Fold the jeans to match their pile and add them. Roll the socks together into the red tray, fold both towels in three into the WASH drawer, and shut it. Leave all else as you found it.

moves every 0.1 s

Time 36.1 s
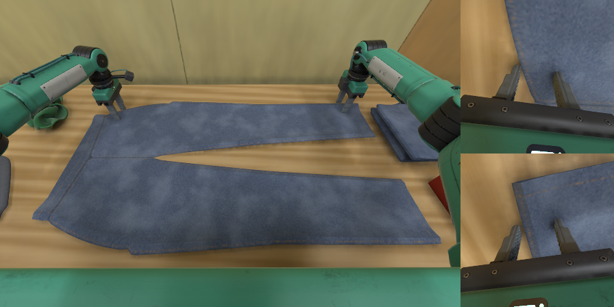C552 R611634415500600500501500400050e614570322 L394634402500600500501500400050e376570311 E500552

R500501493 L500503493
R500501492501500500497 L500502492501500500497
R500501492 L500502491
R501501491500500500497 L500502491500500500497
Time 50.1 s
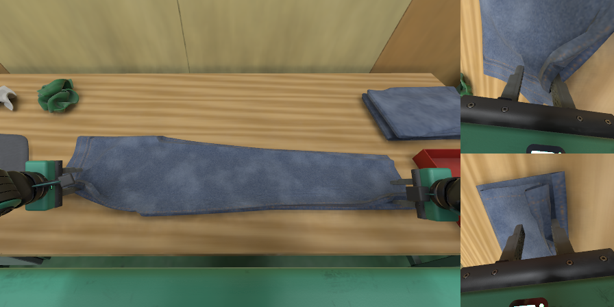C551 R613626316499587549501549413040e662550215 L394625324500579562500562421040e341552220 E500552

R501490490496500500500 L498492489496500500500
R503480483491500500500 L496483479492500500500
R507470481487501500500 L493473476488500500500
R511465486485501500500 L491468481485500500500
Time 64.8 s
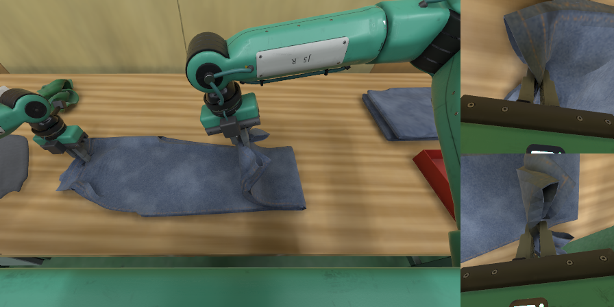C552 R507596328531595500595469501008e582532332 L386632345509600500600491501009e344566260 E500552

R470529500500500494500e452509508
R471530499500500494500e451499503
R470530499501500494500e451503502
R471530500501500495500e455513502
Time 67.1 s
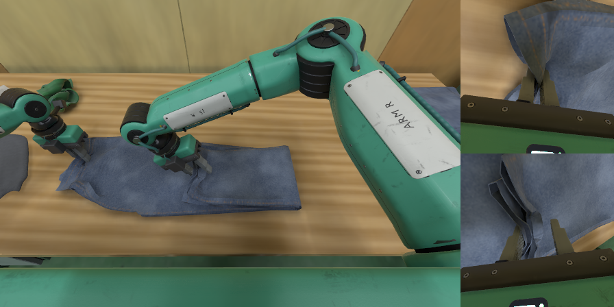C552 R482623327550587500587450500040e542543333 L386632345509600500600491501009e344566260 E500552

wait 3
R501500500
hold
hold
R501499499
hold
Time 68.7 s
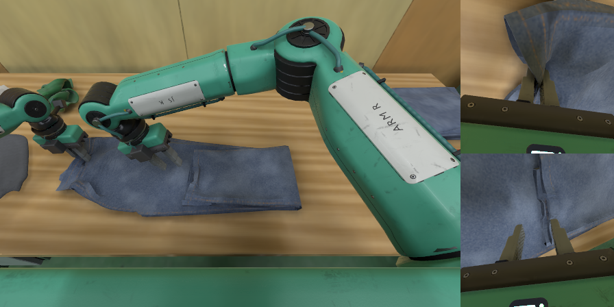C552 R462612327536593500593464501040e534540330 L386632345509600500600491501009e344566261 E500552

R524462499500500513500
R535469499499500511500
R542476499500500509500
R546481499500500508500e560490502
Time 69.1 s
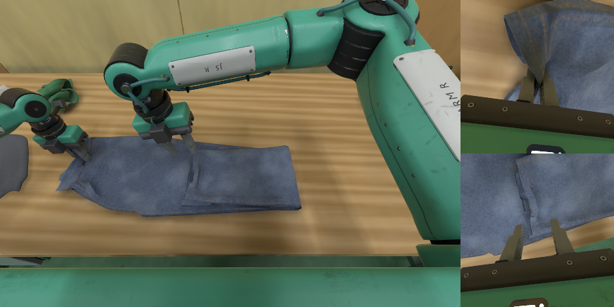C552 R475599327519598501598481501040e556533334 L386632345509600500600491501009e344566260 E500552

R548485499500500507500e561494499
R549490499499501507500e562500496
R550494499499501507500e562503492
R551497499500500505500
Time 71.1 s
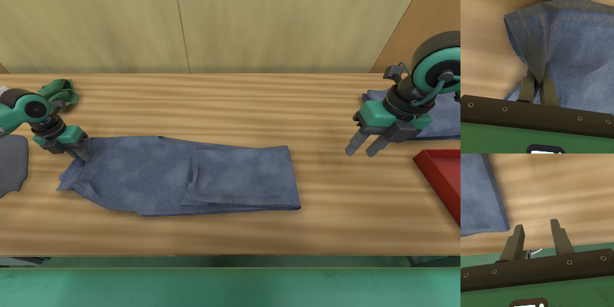C551 R578594324492600500600508501040e658549272 L386632345509600500600491501009e343566261 E500552

R519499498
R508499499
hold
hold
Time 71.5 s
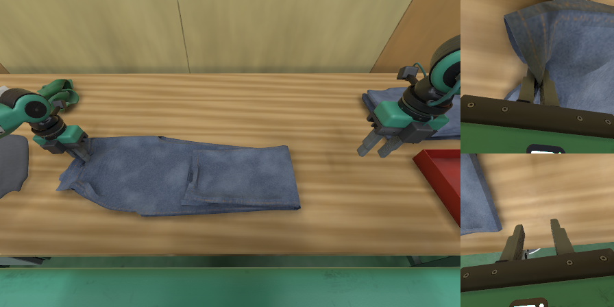C552 R583594324491600500600509501040e660550267 L386632345509600500600491501009e343566261 E500552

hold
hold
R499499499
hold
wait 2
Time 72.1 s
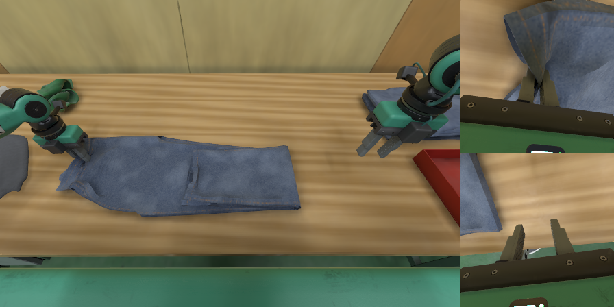C552 R582594324492600500600508501040e660550267 L386632345509600500600491501009e343566261 E500552

L504491499500500499500
L509479499500500497500
L516467499500500496500
L520459499500500496500
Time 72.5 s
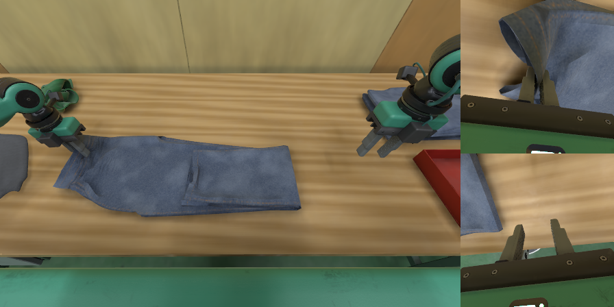C552 R582594324492600500600508501040e660550267 L389625345512599500599488501009e343565260 E500552

L524457499500500496500
L526458499500500497500
R500500499 L528461500e505493517
L530462500
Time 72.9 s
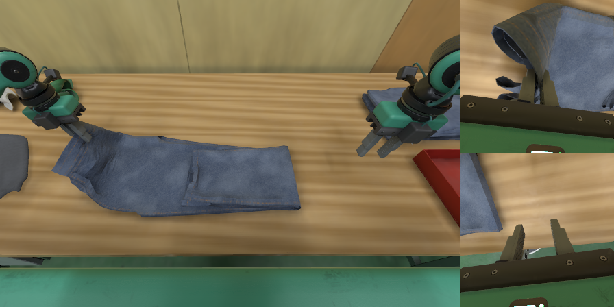C552 R582594324492600500600508501040e660550267 L401606345516599500599484501009e344563265 E500552

L531462499
L530464499500500501500
L531465500500500502500
L533466500500500503500
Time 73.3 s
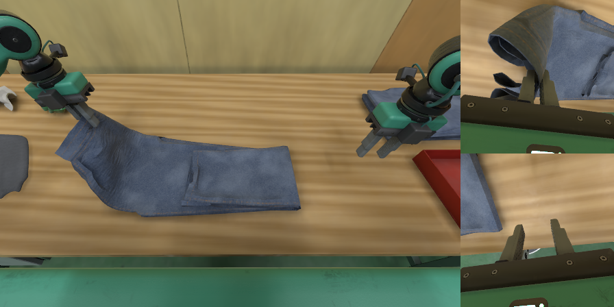C552 R582595324492600500600508501040e660550267 L414592345513599500599487501009e348560275 E500552

L534468499500501503500
Re500501501 L537469499500501503500e518488534
L539474499500500504500
L541478499500500504500
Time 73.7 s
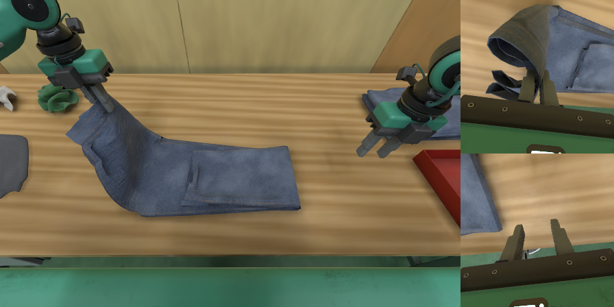C552 R582594324492600500600508501040e660550267 L430580345508600500600492501009e355556289 E500552

L542482499500500505500e526477534
Re500497500 L543483499501500505500e527464530
L543485499501500505500e530465529
L544487498500500505500e533465528
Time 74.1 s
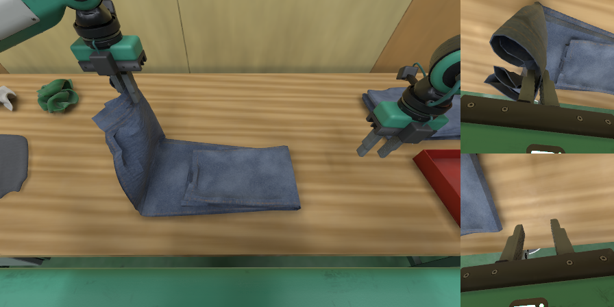C552 R582594324492600500600508501040e660549267 L448574345500600500600500500009e366544302 E500552

L544492499500500506500e538470529
L545494499500500506500e540468526
L545500499501500506500e543475526
L543504499501500506500e544483525
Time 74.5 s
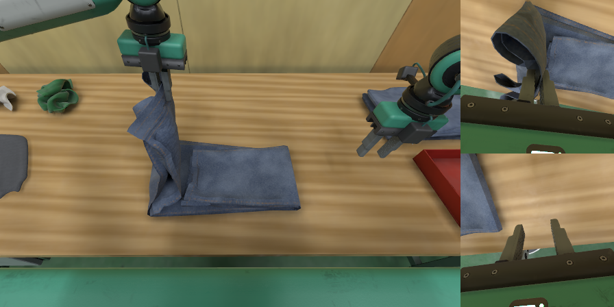C552 R582594324492600500600508501040e660549266 L464572345492600500600508501009e382531313 E500552

L543508499500500507500
L543511499500500507500e549487522
L543514499500500506500e550482517
L541515498501500506500e550488516
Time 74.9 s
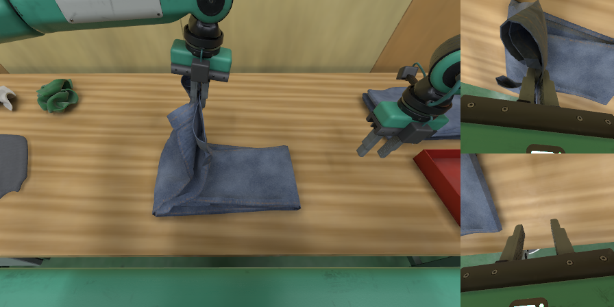C552 R582594323492600500600508501040e659549266 L485578346481598499598519501008e402524322 E500552

L540516498501500506500e550498516
L539519499500501507500e552505516
L537523500500501507500e551508513
L535525499501500506500
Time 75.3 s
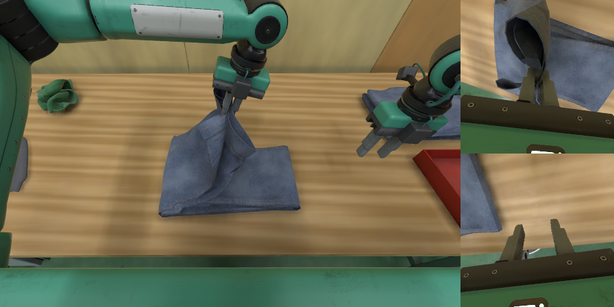C552 R582594323492600500600508501040e659549266 L499586346472596499596528500008e423525329 E500552

L534528498501500506500
L532528499500500506500
L531529499500500506500
L531531499501500506500
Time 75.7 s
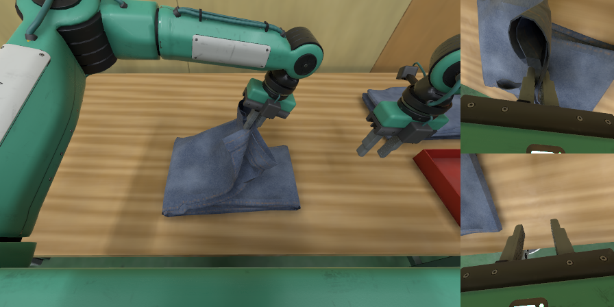C552 R582594323492600500600508501040e659549266 L515600346462592499592538501008e443531332 E500552

L530532499501500506500e546520500
L529531499501501505500e544519497
L526530498500501504500e539521496
L522528499500500503500e533520495
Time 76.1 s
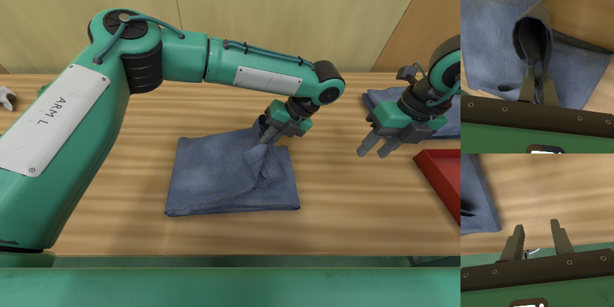C552 R582594323492600500600508501040e659549266 L527614346455589499589545500008e460540331 E500552

L517523499501500502500e528519496
L512517499501500502500e521516496
L506508499e512508497
hold
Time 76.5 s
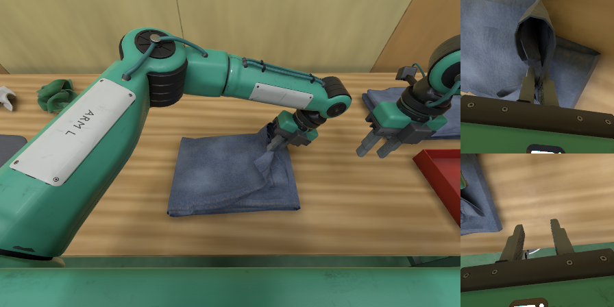C552 R582594323492600500600508501040e659549267 L532620346453588500588547501008e469546330 E500552

hold
hold
hold
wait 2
L499498498
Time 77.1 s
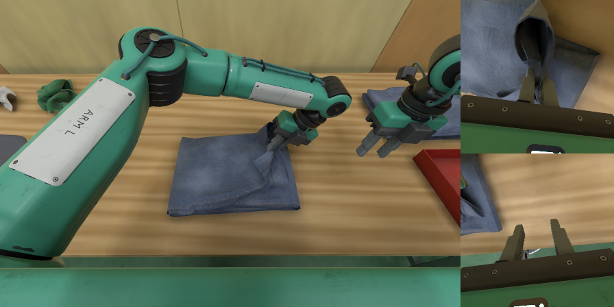C552 R582594323492600500600508501040e659549267 L532620346453588500588547501008e469546330 E500552

hold
hold
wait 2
R508499497 L500500499500500501532
R519499495 L501500499
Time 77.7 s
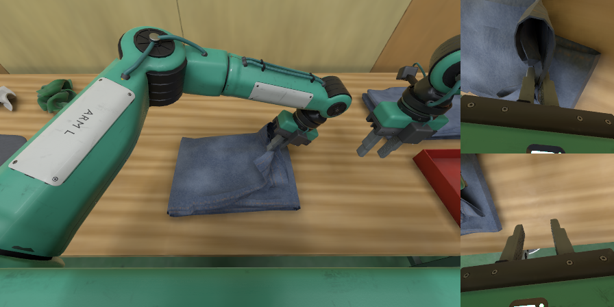C552 R582594323492600500600508501040e660550265 L532620346453588500588547501008e469546330 E500552

R529499492 L503500499500500501500
R534499491 L503500499500500501500
R537499491500500500500 L503501499500500502500
R535499491 L502500499
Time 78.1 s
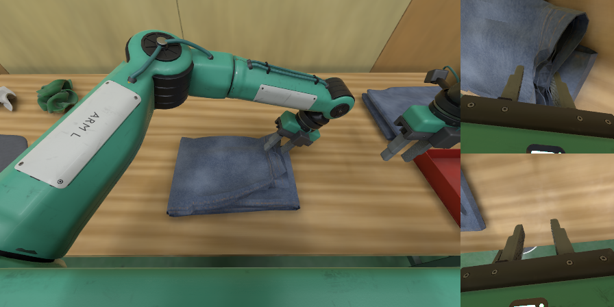C552 R597594321491600500600509501040e663553252 L533621346451587499587549501041e472547329 E500552

R528499492 L502500499
R519499494 L501499499500500501500
R509499498
R503499499
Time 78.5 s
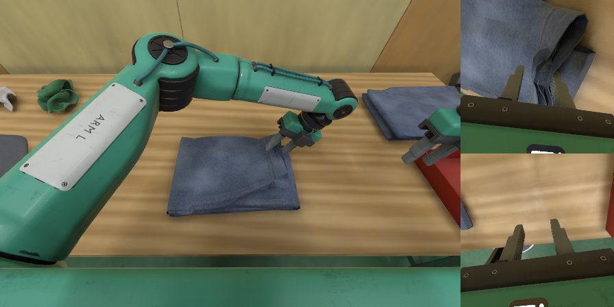C552 R606594319491600500600509501040e664555244 L534621346450586499586550501041e473547329 E500552

hold
hold
L499499499
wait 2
R498498499
hold
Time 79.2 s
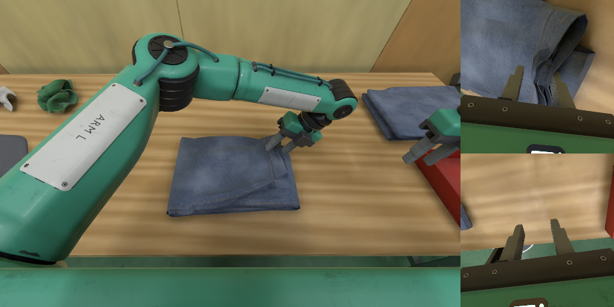C552 R606594319491600500600509501040e664555244 L534621346450586499586550501041e473547328 E500552

hold
hold
L512499499500500498500
L524499499500500497500
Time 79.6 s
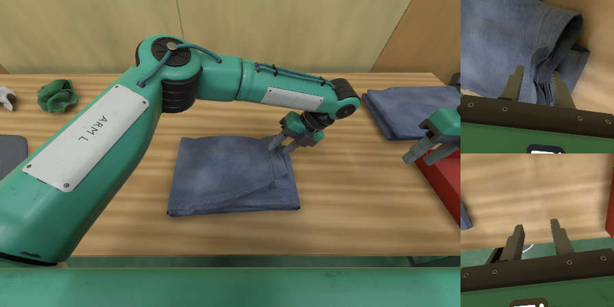C552 R606594319491600500600509501040e664555244 L538621346451587499587549501040e475548328 E500552

L531498498501501495500
L531496498501501493500e518520494
Re500500501 L527490498500500491500e507536498
L516475500500499489500
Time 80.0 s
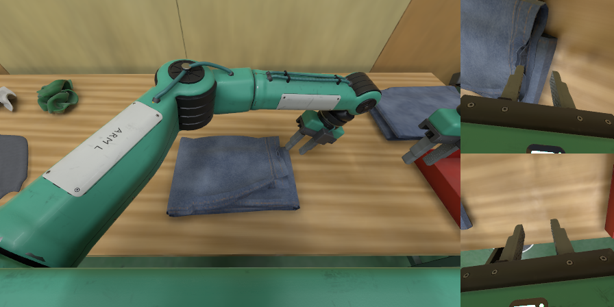C552 R606594319491600500600509501040e663555244 L549619346459591500591541500040e481556326 E500552

L505460501500500487500e483485508
L489456500501500488500e467468512
L475462498500500489500e454473514
L463472499500500491500
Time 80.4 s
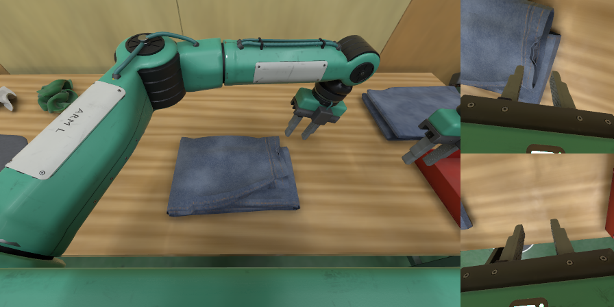C552 R606594319491600500600509501040e663555244 L546603346475597500597525501040e467548331 E500552

L456477500499500492500
L453484499499500493500
L452487499499500493500
L451491498500500493500
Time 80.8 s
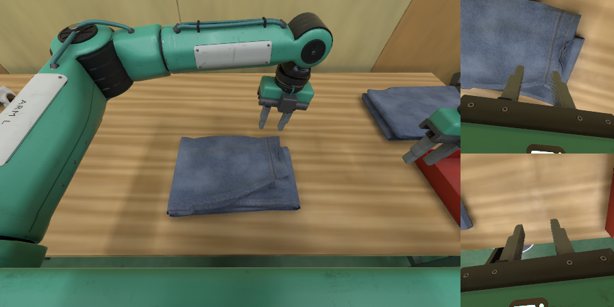C552 R606594319491600500600509501040e664555244 L525595346487599500599513500040e442545334 E500552

L450494498500500494500e443503499
L450497498499500495500e443502495
L450499498499500496500
L450500496499500496500
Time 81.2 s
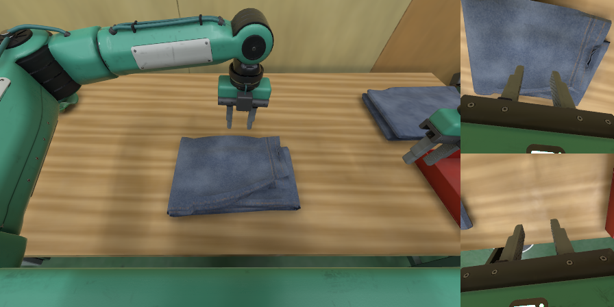C552 R606594319491600500600509501040e664555244 L507594345494600500600506500040e418546332 E500552

L450500495500500496500
L450499494500500496500
L450500493500499496500
L451500492499500496500
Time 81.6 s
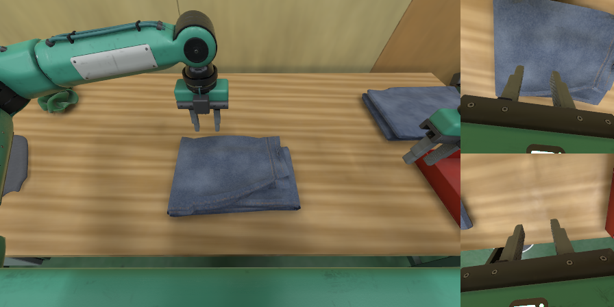C552 R606594319491600500600509501040e664555244 L484594343502600501600498501040e395550325 E500552

L450500491499500496500e448504471
L451500490500500496500
L450501489500500496500
L450501488500500496500
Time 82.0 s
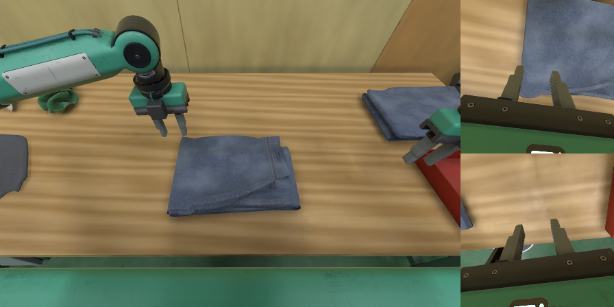C552 R606594319491600500600509501040e664555244 L466595339507600500600493500040e374552311 E500552

L451501488500500496500
L452502487500500496500
L453502487499500496500
L456502488499500496500
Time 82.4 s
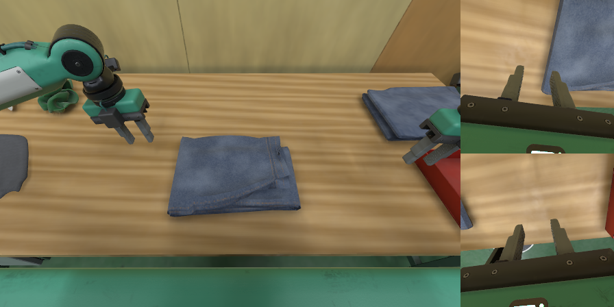C552 R606594319491600500600509501040e664555244 L444596334514599500599486500040e357556292 E500552

L462502489500500497500
L470501491500500498500
L478501493500500499500
L488500496
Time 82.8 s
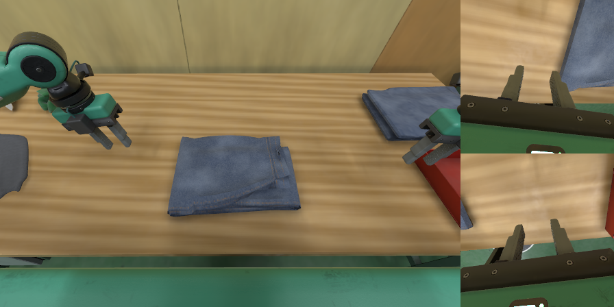C552 R606594319491600500600509501040e664555244 L432597330517599500599483500040e349557277 E500552

hold
hold
hold
hold
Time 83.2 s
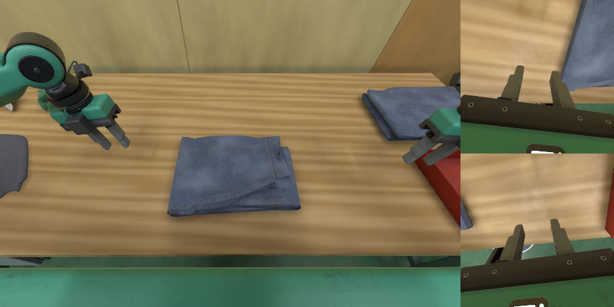C552 R606594319491600500600509501040e664555244 L432597330517599500599483500040e348557276 E500552

R489499502500500501525 L506500500500500500525
R476500507 L512500501
R465501512500500501500 L518501502500500499500
R459502515500500501500 L522503503
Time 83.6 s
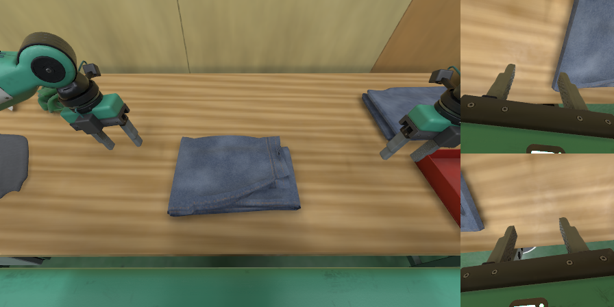C552 R598594322490600500600510501065e663553252 L436597331517598500598483500065e350558281 E500552

R455504515500500502500e491488543 L524504503
R454506514501500503500 L524505502
R455507513 L523506502
R455510513500500502500 L524508501
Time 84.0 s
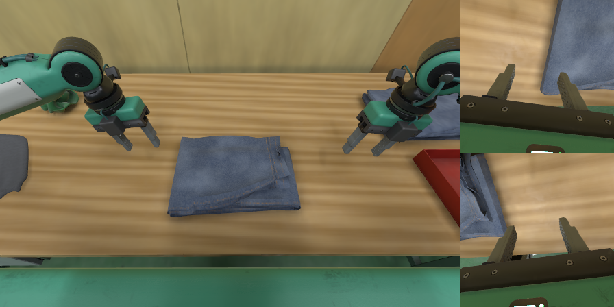C552 R577598328487599500599513501065e659550270 L448600333518598500598482500065e355559289 E500552

R455513513500500503500 L523511502500500499500
R457516512501500503500 L522514502
R459519510501500503500e482501536 L522516502
R459522508500500503500e480503536 L522519500501500499500
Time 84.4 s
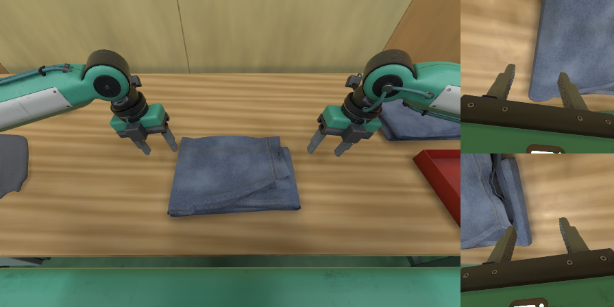C552 R561604333484599500599516501065e651550287 L456605334518598500598482501065e361562297 E500552

R461525506500500503500e479507534 L520523500
R465529504501500503500e482511528 L517526500500500499500
R473532502e485513522 L513530500
R482532500e487515517 L509532499
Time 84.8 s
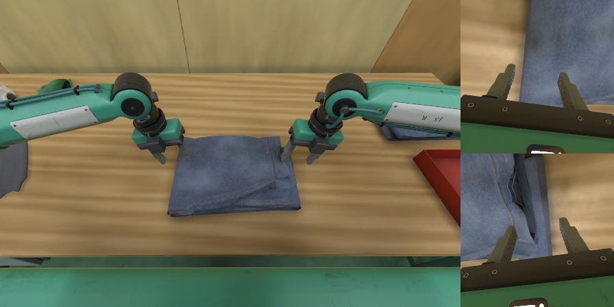C552 R546618334481598500598519501065e643553299 L464618334520598500598480501065e366567302 E500552

R489527499e492512511 L505528499
R493521498 L503522498
R497512498 L502511499
hold
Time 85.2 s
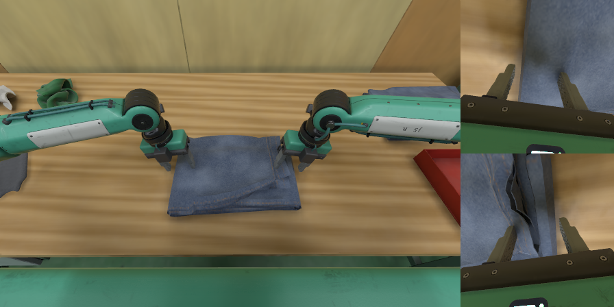C552 R543625334480598500598520501065e640557302 L465626334520598500598480501065e367572302 E500552

L500499499
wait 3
R500499500
R501499500
hold
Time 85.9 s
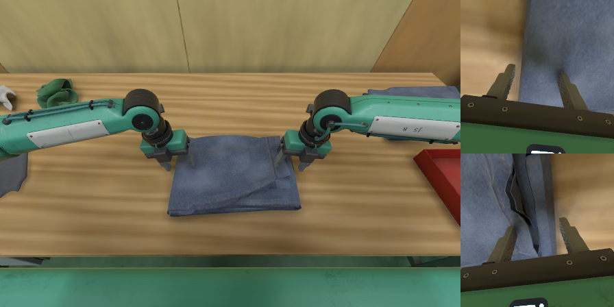C552 R543625334480598500598520501065e640557302 L465625334520598500598480501065e367572302 E500552

hold
hold
R500502499 L500502499
R500505499 L500504499
R500507499 L500507499
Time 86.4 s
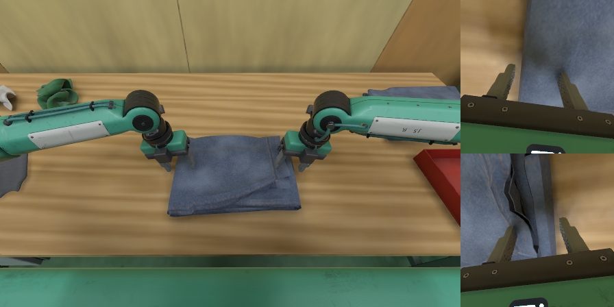C552 R543626334480598500598520501065e640557302 L465626334520598500598480501065e367572302 E500552

R500508499 L500508499
R500509499 L500509499
R500509499 L500509499
R500507499 L500507499
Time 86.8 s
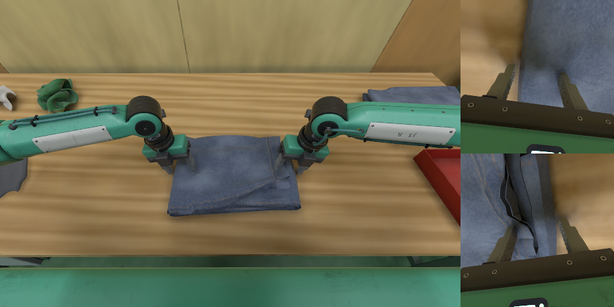C552 R543630334480598500598520501065e640559302 L465630334520598500598480501065e367574302 E500552

R500505499 L500505500
hold
hold
R499503500 L499502499
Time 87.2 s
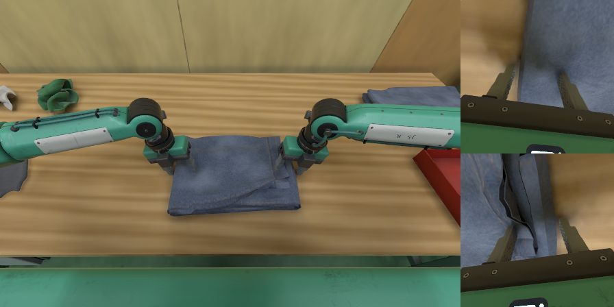C552 R543631335480598500598520501065e640560302 L465631334520598500598480500065e367575302 E500552

hold
hold
R500502499
hold
R498502499500500501485 L501502499500500499485e501497501
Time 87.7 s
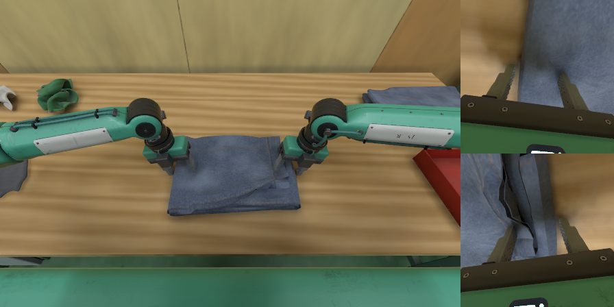C552 R543631335479598500598521501065e640560302 L465631334521598500598479501066e367575302 E500552

R495503499500500504500 L505502499500500496500e498500498
R494502499500500506500 L507502499500500494500
R497503499 L503502500500500497497
L502502499500500499500
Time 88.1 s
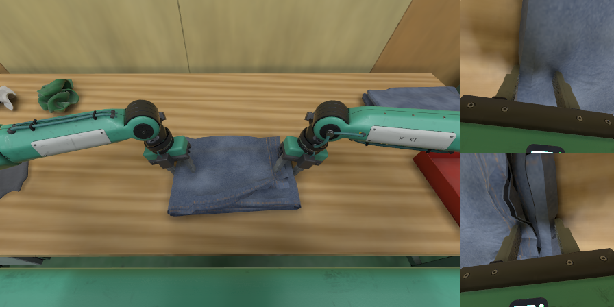C552 R541631335473596500596527501050e642561301 L467631334526596500596474500049e366575300 E500552

hold
hold
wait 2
R499502500500500500490 L501502499500500499488
R496502500500500504490 L504502499500500496500
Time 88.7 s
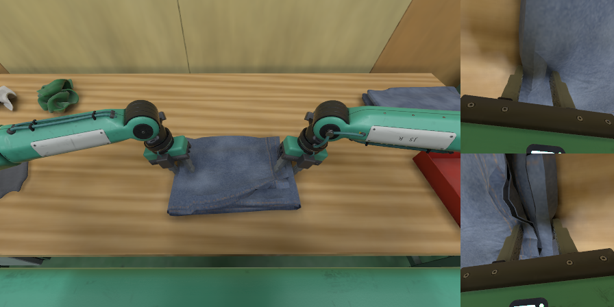C552 R541631335472596500596528501043e641561301 L468631334528596501596472500039e366575300 E500552

R494502499500500507490 L506502500500500493500
R496503499500500505500 L504503500499500494500
L502503499
L501503499500500500500
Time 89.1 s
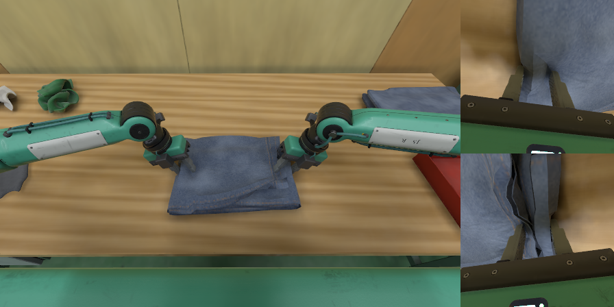C552 R540631335466594500594534501038e643563299 L469631334534594500594466500038e364577298 E500552

hold
hold
hold
R496503499499500507490 L504503499500500493490
R494503499499500512490 L507503499500500488490
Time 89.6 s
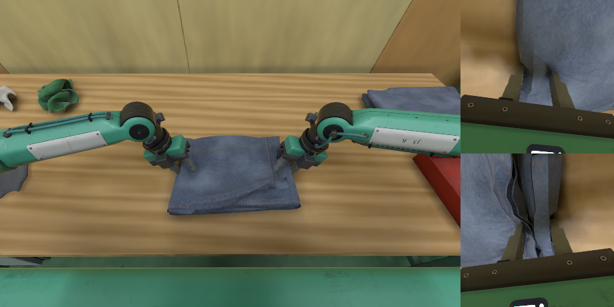C552 R540631335465594500594535501037e644563298 L469631334535594501594465500039e363577297 E500552

R496503499500500509493 L506503499499500490490
R498503499500500504500
hold
hold
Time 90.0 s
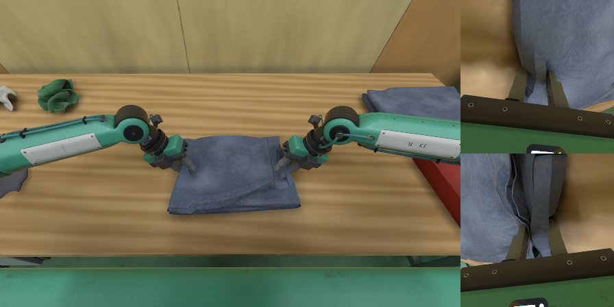C551 R538631335454589500589546501028e646565295 L470631335546589500589454500028e361578294 E500552

hold
hold
R498503499500500502490 L501503499500500498490
R497503499500500504500 L501503499500499496490
R497502499500500506490 L501503499500499495490
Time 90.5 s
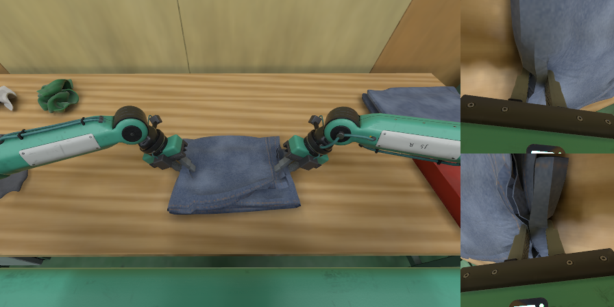C551 R538631335452588500587548501023e646566294 L471631335549587500587451501023e361579293 E500552

R497503499500500506490 L501504499500500495490
R498503499500500503490 L501504499500500497490
R498503499500500501490 L501504499500500500490
R498503499499500500490 L501504499500500501490
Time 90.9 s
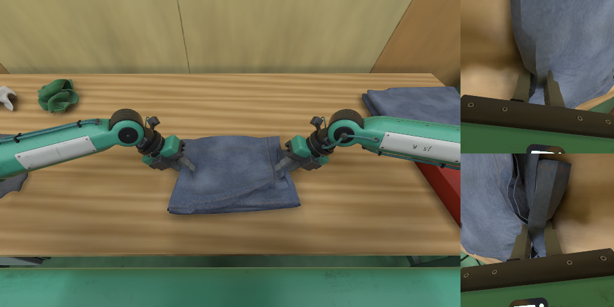C551 R538630335447585500585553501019e648567292 L471630335553585501585447501020e360580291 E500552

R499504499499501500490
R499504498500501499491
R499504498500500499500
hold
